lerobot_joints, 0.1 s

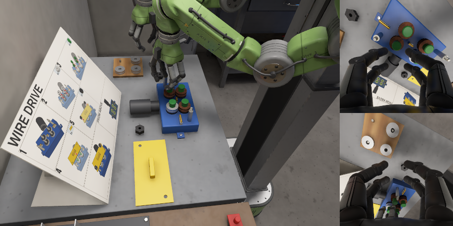R joints -8 -24 74 64 118 150 -78, 454 -143 141, 0 0 -100, -91 -42 0, 30, tips 19 -23 147, 18 23 146, -18 23 146, -18 -23 146. L joints -26 -23 59 79 112 157 82, 401 42 119, 0 0 -100, -56 83 0, 33, tips 18 24 146, 18 -24 146, -18 -25 146, -18 25 146. Torso joints 811. Base. Camera 498 650 635, -13 -66 -74, -99 13 6
{"right_j1.pos": -8.4, "right_j2.pos": -24.4, "right_j3.pos": 74.0, "right_j4.pos": 64.2, "right_j5.pos": 117.8, "right_j6.pos": 150.4, "right_j7.pos": -78.3, "right_grip.pos": 24, "right_thumb_x.pos": 18.6, "right_thumb_y.pos": -23.3, "right_thumb_z.pos": 146.8, "right_index_x.pos": 18.4, "right_index_y.pos": 22.7, "right_index_z.pos": 146.5, "right_middle_x.pos": -18.4, "right_middle_y.pos": 23.1, "right_middle_z.pos": 146.4, "right_ring_x.pos": -18.4, "right_ring_y.pos": -22.8, "right_ring_z.pos": 146.1, "left_j1.pos": -26.2, "left_j2.pos": -22.6, "left_j3.pos": 59.5, "left_j4.pos": 79.3, "left_j5.pos": 111.7, "left_j6.pos": 157.2, "left_j7.pos": 82.3, "left_grip.pos": 26, "left_thumb_x.pos": 18.5, "left_thumb_y.pos": 24.5, "left_thumb_z.pos": 146.4, "left_index_x.pos": 18.4, "left_index_y.pos": -24.3, "left_index_z.pos": 146.4, "left_middle_x.pos": -18.4, "left_middle_y.pos": -24.6, "left_middle_z.pos": 146.2, "left_ring_x.pos": -18.4, "left_ring_y.pos": 24.7, "left_ring_z.pos": 146.2, "t1.pos": 811.2, "forward.pos": 0.0, "left.pos": 0.0, "turn_left.pos": 0.0}

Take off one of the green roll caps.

{"right_j1.pos": -8.3, "right_j2.pos": -24.4, "right_j3.pos": 74.0, "right_j4.pos": 64.2, "right_j5.pos": 117.8, "right_j6.pos": 150.4, "right_j7.pos": -78.3, "right_grip.pos": 24, "right_thumb_x.pos": 18.7, "right_thumb_y.pos": -23.5, "right_thumb_z.pos": 146.5, "right_index_x.pos": 18.4, "right_index_y.pos": 22.5, "right_index_z.pos": 146.7, "right_middle_x.pos": -18.4, "right_middle_y.pos": 23.6, "right_middle_z.pos": 146.4, "right_ring_x.pos": -18.4, "right_ring_y.pos": -22.9, "right_ring_z.pos": 146.0, "left_j1.pos": -26.1, "left_j2.pos": -22.1, "left_j3.pos": 58.1, "left_j4.pos": 80.0, "left_j5.pos": 112.5, "left_j6.pos": 156.5, "left_j7.pos": 83.0, "left_grip.pos": 26, "left_thumb_x.pos": 18.5, "left_thumb_y.pos": 23.9, "left_thumb_z.pos": 146.5, "left_index_x.pos": 18.4, "left_index_y.pos": -24.2, "left_index_z.pos": 146.4, "left_middle_x.pos": -18.4, "left_middle_y.pos": -25.4, "left_middle_z.pos": 146.1, "left_ring_x.pos": -18.4, "left_ring_y.pos": 25.0, "left_ring_z.pos": 146.3, "t1.pos": 811.2, "forward.pos": 0.1, "left.pos": 0.1, "turn_left.pos": 0.0}
